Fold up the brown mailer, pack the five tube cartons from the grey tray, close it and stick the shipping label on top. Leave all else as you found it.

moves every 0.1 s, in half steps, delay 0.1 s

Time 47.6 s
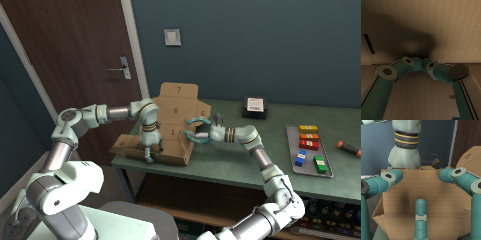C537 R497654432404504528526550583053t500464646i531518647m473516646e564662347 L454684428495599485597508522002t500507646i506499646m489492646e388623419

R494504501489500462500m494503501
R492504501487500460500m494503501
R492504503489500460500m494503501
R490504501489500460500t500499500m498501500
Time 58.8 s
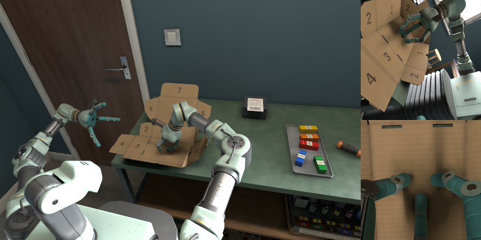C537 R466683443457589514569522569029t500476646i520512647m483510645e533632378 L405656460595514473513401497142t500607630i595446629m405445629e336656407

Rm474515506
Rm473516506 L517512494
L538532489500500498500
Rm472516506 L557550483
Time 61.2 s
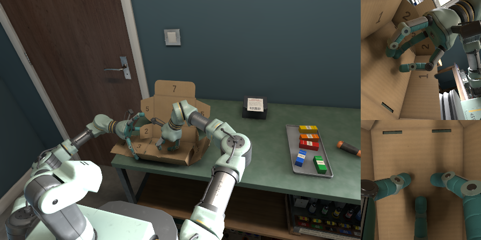C537 R466682443458589514569522569033t500476646i520512647m477513646e533631378 L449665447595511472511401497142t500609627i596443627m404441627e348668410

Rm473515505 L500466500t500496503i493505507m506506507
Rm474514505 L500478500
hold
Rm475514505 L502490498i495504505
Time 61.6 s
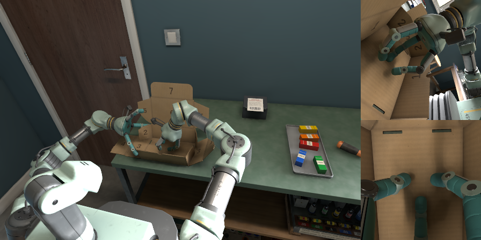C537 R466682443458589514569522569033t500476646i520512647m477513646e533631378 L449660448595511472510401497142t500605630i594445630m405444629e348666411

Rm475513505 L500488498
Rm476513505 L500486498
hold
Rm477513505 L500492500
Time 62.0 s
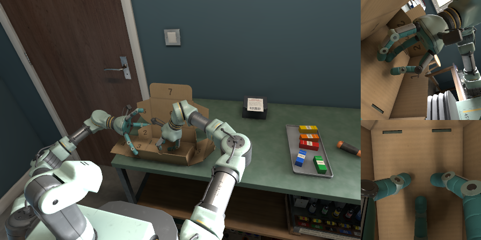C537 R466682443458589514569522569033t500476646i520512647m477513646e533631378 L448660448595511472510401497142t500604630i593446631m406444629e348665411

L498494500
Rm478512506 L498494500
Lm504504504
Rm478512506 L498498500
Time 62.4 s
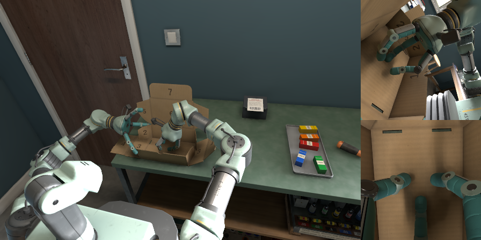C537 R466682443458590514569522569032t500476646i520512647m478513647e533631378 L448659448595511472510401497142t500604630i592446632m407445630e347665411

L498500500
L498500500
Rm478512505 Lm503502503
hold
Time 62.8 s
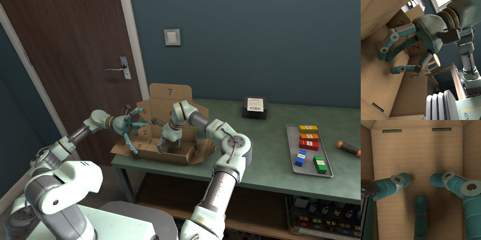C537 R466682443458590514569522569032t500476646i520512647m479512647e533631378 L448659448595510472510401497142t500604630i592447632m407447631e347665411

Lt500498502i495502503m505503504
hold
hold
hold
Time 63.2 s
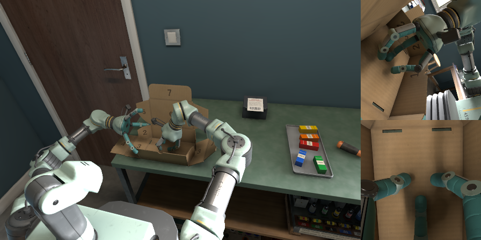C537 R466682443458590514569522569032t500476646i520512647m479512647e533631378 L447660448595510472510401497142t500603632i589449634m409448633e347665411

Rm479511505
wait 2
L500500500
hold
L500502500
Li498501502
hold
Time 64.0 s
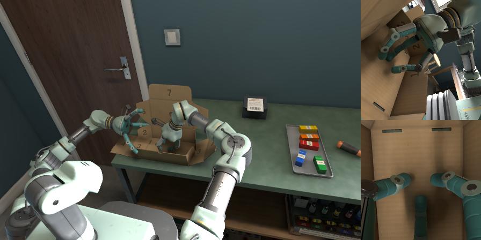C537 R466682443458590514569522569032t500476646i520512647m479512647e533631378 L447660448596510472510401497142t500602632i589450634m409449633e347666411

Rm480511505
hold
hold
hold
hold
hold
hold
hold
hold
hold
hold
Rm481510505
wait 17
Rm482510505
hold
hold
hold
hold
hold
hold
hold
hold
hold
hold
hold
hold
hold
hold
hold
Rm482509505
hold
hold
hold
hold
hold
hold
hold
hold
hold
hold
hold
Rm482510506
hold
hold
hold
hold
hold
hold
Rm481510505
hold
hold
hold
hold
hold
hold
L506498499i498500501m503500502
L512498498t500502498i501498499m501499500
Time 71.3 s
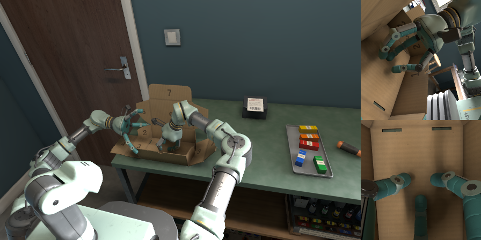C537 R467682443458590514569522569031t500476646i520512647m479512647e533631378 L447660448596511472510401497142t500602632i589450635m409449633e347666411

Lt500504497i503497497m498498498
Lt500504497i504497496
Li503498497m500499499
L504498499t500495504m501499500
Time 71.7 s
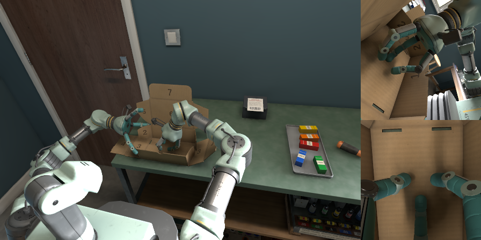C537 R467682443458590514569522569032t500476646i520512647m479512647e533631378 L448660448595511472511401497142t500606629i593447631m406447630e348665411

Lt500494505
Lt500494505
Lt500499500i497501502m503501502
Lt500497501i493503505m507503505
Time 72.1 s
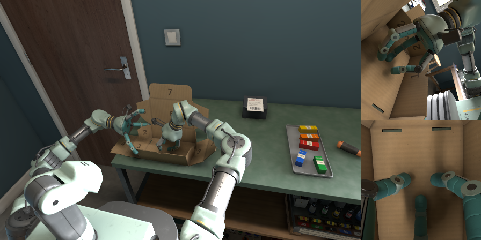C537 R467682443458590514569522569032t500476646i520512647m479512647e533631378 L448660448595511472511401497142t500600634i593447630m406447630e348665411

Lt500498501
Rm481511504 L504498499500500498500m506503505
Li496502503
hold
hold
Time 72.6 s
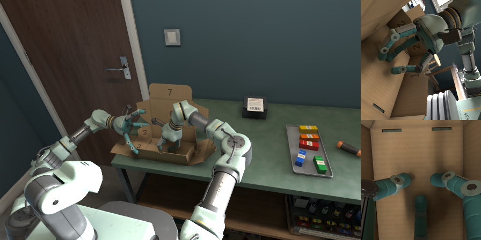C537 R466682443458590514569522569032t500476646i520512647m479512646e533631378 L448660448595511472510401497142t500598635i590448633m408448632e348665411

hold
hold
hold
Rm482510506
hold
hold
hold
hold
hold
hold
hold
hold
Rm482510506
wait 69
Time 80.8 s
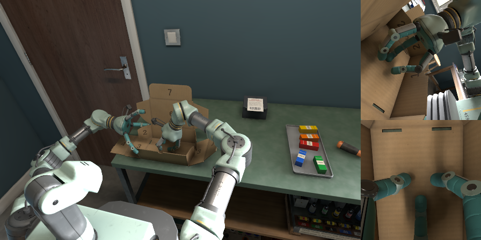C537 R466682443458590514570522569032t500476646i520512647m479512647e533631378 L448660448595511472510401497142t500598635i590448633m408448632e348665411

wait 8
Rm481511505
L506498497
L511498495
L515498494
L519500494
L521500493
L521500493
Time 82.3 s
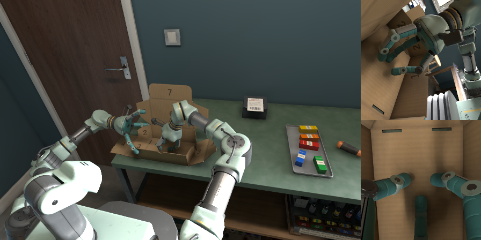C537 R466682443458590514570522569032t500476646i520512647m479512647e533631378 L449660448595511472511401497142t500598635i590448632m408448631e348666411

Rm482510505 L519498492
hold
hold
hold
hold
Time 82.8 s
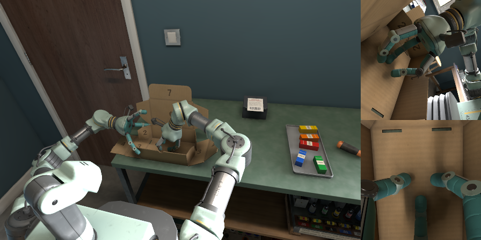C537 R466682443458590514570522569032t500476646i520512647m479512647e533631378 L450660448595512472511401497142t500598635i590448632m407447631e349666411

hold
hold
hold
Rm483510505
hold
hold
hold
Rm483509506
hold
hold
hold
Rm483510505
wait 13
Rm483510504
hold
hold
Rm483510505
hold
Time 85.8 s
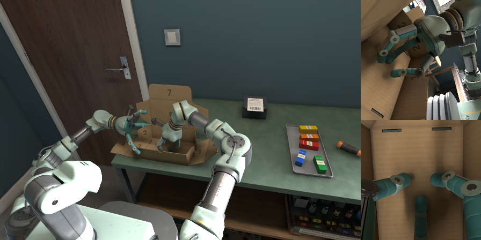C537 R466682443458590514570522569032t500476646i520512647m479512646e533631378 L451660447595512472511401497142t500598635i590448632m407447631e349666412

hold
hold
hold
hold
hold
hold
Rm483510506
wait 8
L506498497
R498516498 L502498498
R504494497
R513472494500504502500t500496500i504502500m479512505
R523458491499516496500t500488500i511506500m471516502
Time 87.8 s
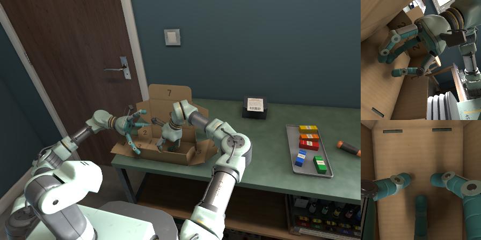C537 R467680443458590514570522568037t500475646i521512647m473516650e533630377 L451660448595511472510401497142t500598635i589449634m409449633e349666411

R530454486498528488500m475514499 L501496496
R530454484496536483500m492504497
R528456484496538481500m510494497
R528456484496540481500m516491497
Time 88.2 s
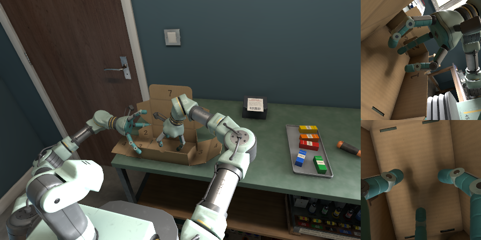C537 R473673441469593519584517552066t500464646i531518647m456525649e535621374 L451660448595510472510401497142t500598635i589450634m410449634e349666411

R528458484496540481500m513493498
R530458486494540481500m507496499
R530460486495538479500
R532462486495538479500
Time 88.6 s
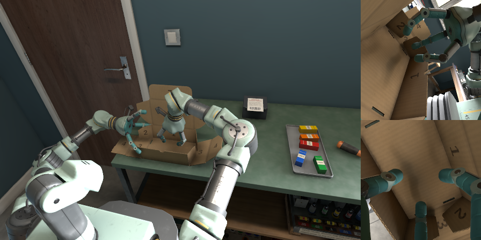C537 R478665439486597522596507529056t500464646i531518647m468518647e532610372 L450660448595510472510401497142t500598635i589450634m410449634e349666411

R532468484495540479500
R536472485496540481500
R538476485496540481500
R543482484496538481500
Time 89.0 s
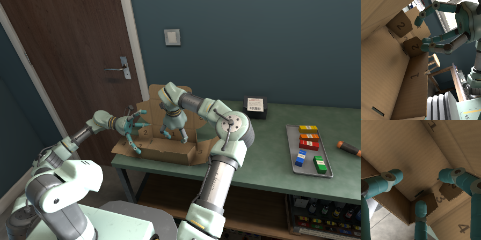C537 R485660437504598521600495504056t500464646i531518647m469518647e528602370 L450660448595510472510401497142t500598635i589450634m410449634e349666411

R545486484495538479500
R545492484495538479500
R544498486494538481500
R547524484496534483500
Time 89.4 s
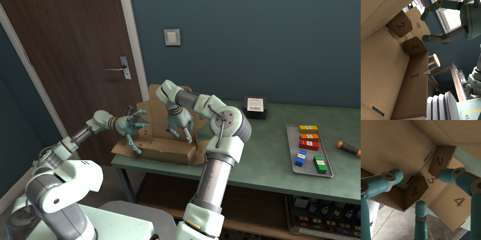C537 R494659434521597514596482480056t500464646i531518647m469518647e525598369 L450660448595510472510401497142t500598635i589450634m410449634e349666411

R549550482498526488500
R536566487499516492500
R517566492
R501564496
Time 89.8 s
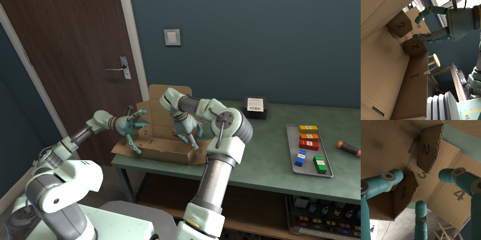C537 R500668432528595510592476468056t500464646i531518647m469518647e526600370 L451660448595510472510401497142t500598635i589450634m410449634e349666411

R494558499
R483544504
R469528506
R458518509
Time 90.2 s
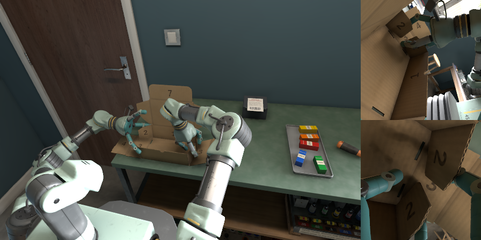C537 R498679433528595510592476468056t500464646i531518647m469518647e526607374 L451660448595510472510401497142t500598635i589450634m410449634e349666411

R458516509 Lt500497502i496502503m505502503
R471518506 Li496502503
R486520502
R496518499m500498500
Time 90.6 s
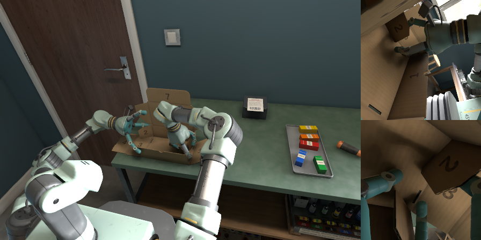C537 R492681434528595510592476469056t500464646i531519647m469519647e522609377 L450660448595510472510401497142t500596637i587450635m412449634e349666411

R501518496
R501516496
R503516496t500498501i500498500m499498500
Rt500497502
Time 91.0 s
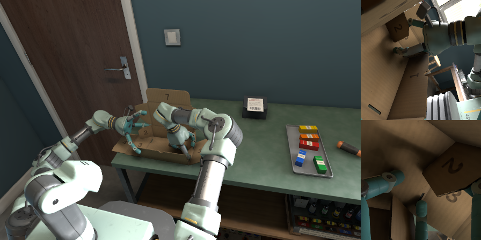C537 R491682435527596511592478468055t500467645i532520647m470519647e522610377 L450660448595510472510401497142t500596637i587450635m411449634e349666411

Rt500496502m499497500
Rt500495502i499497500
Ri499496500
Rt500494503
R503514496494500497500m499498500 L504496499
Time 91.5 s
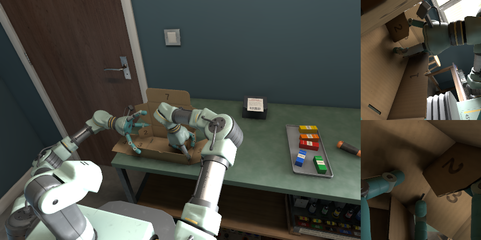C537 R491682435526596512592478468054t500467646i531519647m469517647e523610377 L450660448595510472510401497142t500596637i587450635m411449634e349666411

R504514497488500498500t500493503 L506496501
R504514499482500500500 L506496503
R504514499480500499500t500492502m498500499 L505496505
R504514497482500500500t500491502 L506496503
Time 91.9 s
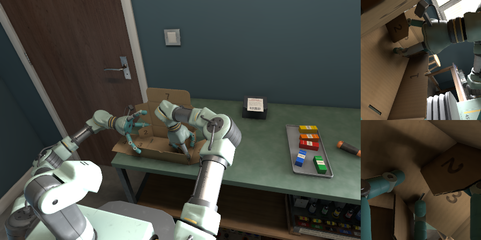C537 R491682435525597505593478470053t500467646i531517647m469517647e520611378 L450660448595510472510401497142t500596637i587450635m411449634e350666412

L506496503
Rt500490502i501499500 L506496503
Rm499501501
Rt500490503i501500500
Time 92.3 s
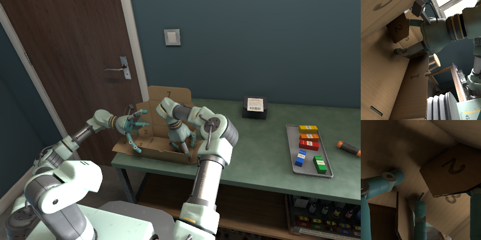C537 R492682435524597501593478470054t500466646i531516647m468517646e519612379 L451660449595510472510401497142t500596637i587450635m410449633e350666412

Rt500489503
hold
Ri500501500
R503510494t500488503
R505496495499502496500
